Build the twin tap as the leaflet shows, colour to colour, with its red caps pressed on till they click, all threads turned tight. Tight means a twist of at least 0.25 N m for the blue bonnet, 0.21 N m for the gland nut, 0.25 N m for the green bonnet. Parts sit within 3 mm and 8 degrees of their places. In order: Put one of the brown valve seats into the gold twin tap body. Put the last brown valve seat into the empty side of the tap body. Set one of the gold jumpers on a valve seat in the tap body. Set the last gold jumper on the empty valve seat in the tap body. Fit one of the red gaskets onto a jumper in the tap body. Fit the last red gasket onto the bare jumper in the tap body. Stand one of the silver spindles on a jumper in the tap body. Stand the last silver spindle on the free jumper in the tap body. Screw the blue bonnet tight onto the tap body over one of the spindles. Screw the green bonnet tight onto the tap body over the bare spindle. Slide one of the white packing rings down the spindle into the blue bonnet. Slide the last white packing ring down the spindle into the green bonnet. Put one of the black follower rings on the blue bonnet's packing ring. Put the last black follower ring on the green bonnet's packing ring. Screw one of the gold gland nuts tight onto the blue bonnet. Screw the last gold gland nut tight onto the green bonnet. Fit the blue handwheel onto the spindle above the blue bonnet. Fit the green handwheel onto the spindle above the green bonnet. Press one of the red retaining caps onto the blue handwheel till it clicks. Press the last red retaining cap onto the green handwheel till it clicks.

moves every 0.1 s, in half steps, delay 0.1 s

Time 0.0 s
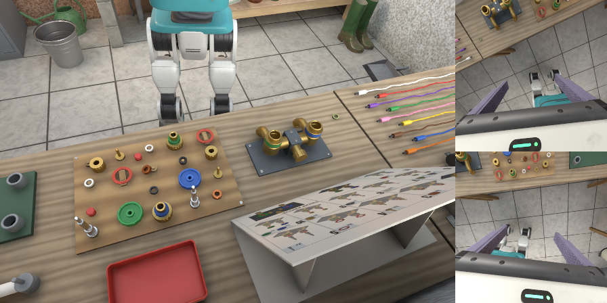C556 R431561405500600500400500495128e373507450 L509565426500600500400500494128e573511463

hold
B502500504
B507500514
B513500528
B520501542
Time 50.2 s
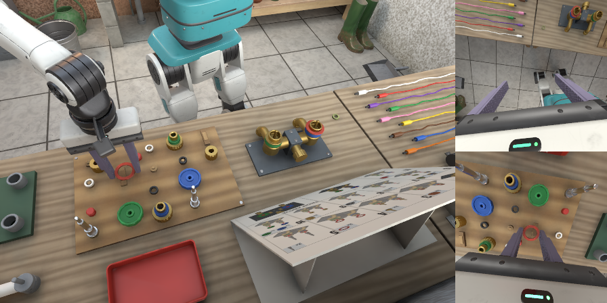C556 R445635327500600500405500469045e385558372 L574565437500600500418500443128e600519504

R593466521e554464464
R602468524
R606474526
R607474524
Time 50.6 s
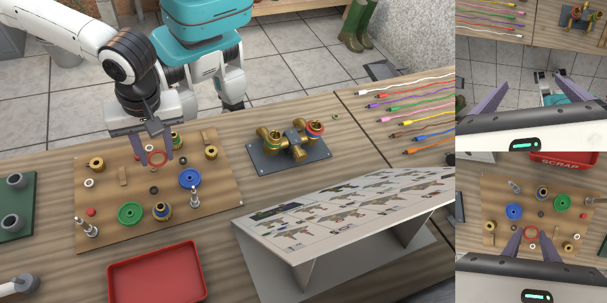C556 R466628331499600500405499468045e397551364 L575565437500600500418500443128e600519504

R606474526
R606472526e585468476
R607474524
R607472524
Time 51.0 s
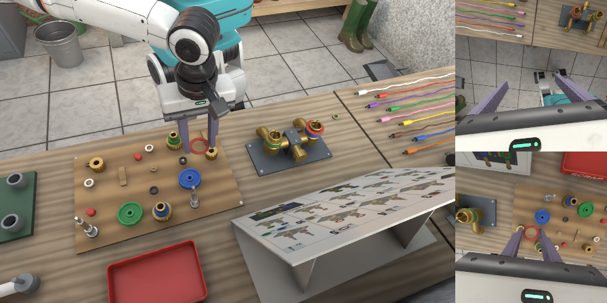C556 R489622337499600500405499469045e415545357 L575565437500600500418500443128e600519504

R604474525
R604474525
R605474523e597484505
R599478523e591486511
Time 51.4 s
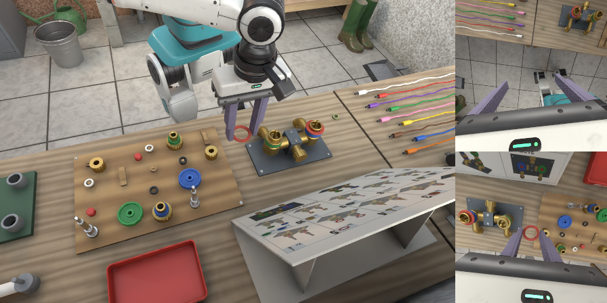C556 R512616342499600500405499469045e436541355 L575565437500600500418500443128e600519504

R585484519e579494513
R563494515e558500511
R539506510e534502507
R520508504
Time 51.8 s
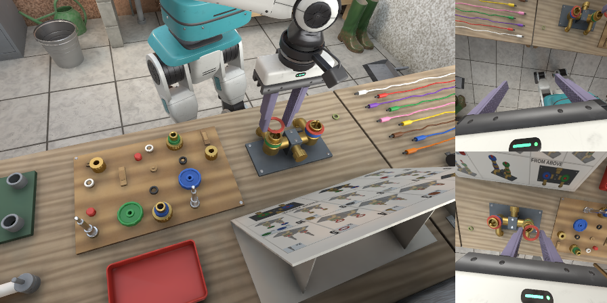C556 R528614346499600500405499468045e454539357 L575565437500600500418500443128e600519504

R506504500
hold
hold
hold
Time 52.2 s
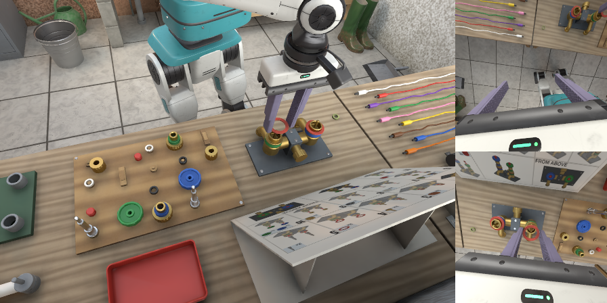C556 R530615346500600500405500468045e456539358 L575565437500600500418500443128e600519504

R500512500
R500526500
R498532499
R498530499
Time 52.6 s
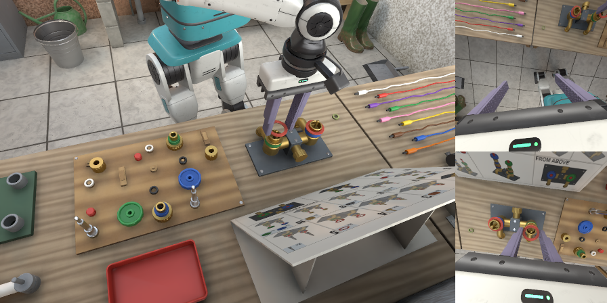C556 R530618346500600500405500468045e456541357 L575565437500600500418500443128e600519504

R500524500
R500518500
R500516500
R500514500
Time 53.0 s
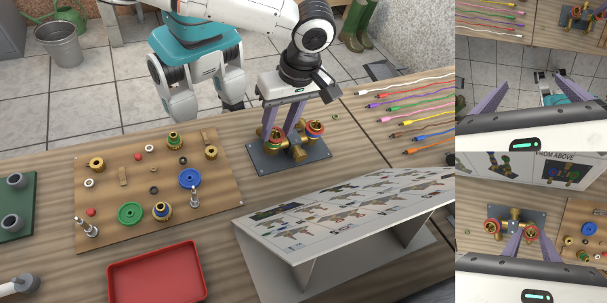C556 R530623346500600500405500468045e456543357 L575565437500600500418500443128e600519504

R500512500
R500508500
R500504500
hold
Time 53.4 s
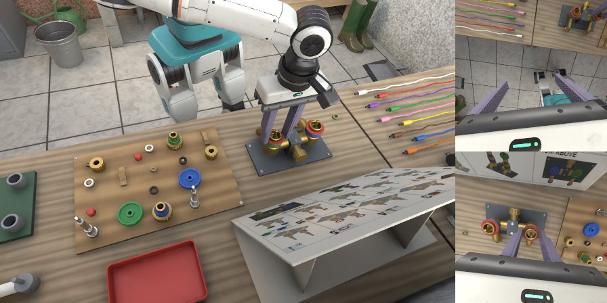C556 R530625346500600500405500468045e457544356 L575565437500600500418500443128e600519504

hold
R500500500500500500510
hold
hold
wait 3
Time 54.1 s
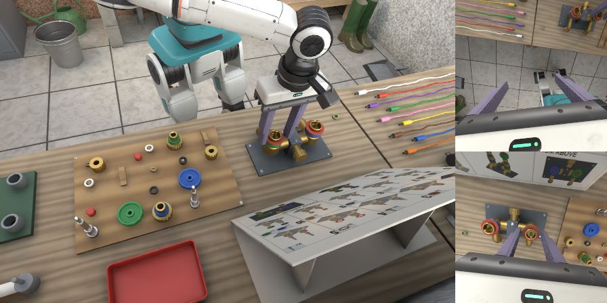C556 R530625346500600500405500468055e457545356 L575565437500600500418500443128e600519504

R498492499
R497474497
R490460492
R477454482
R459458468
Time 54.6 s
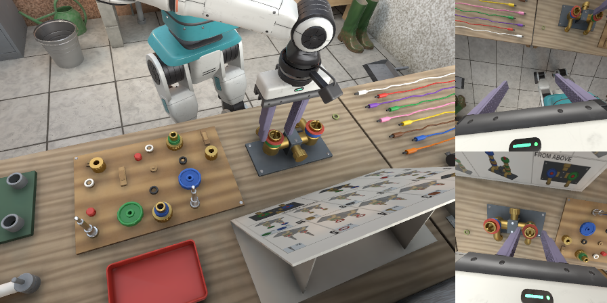C556 R529620345500600500405500468055e455542357 L575565437500600500418500443128e600519504

R443464453
R432476444
R426484438e441496496
R422492436e442498498
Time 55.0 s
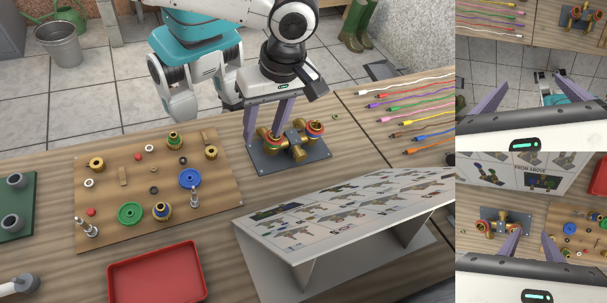C556 R517613336500600500405500468055e445540355 L575565437500600500418500443128e600519504

R421498435e445506497
R421502435e447510498
R421506435e455510499
R425510439
